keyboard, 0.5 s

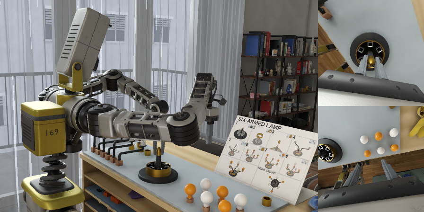R 166 346 1229, 0 100 0, 64 0 -77, 60. L 13 486 1485, 1 98 18, 100 0 -5, 20. Base. Camera 613, 1 18 98, 100 -3 0

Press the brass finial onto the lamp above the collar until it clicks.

L> a1 r10 x20
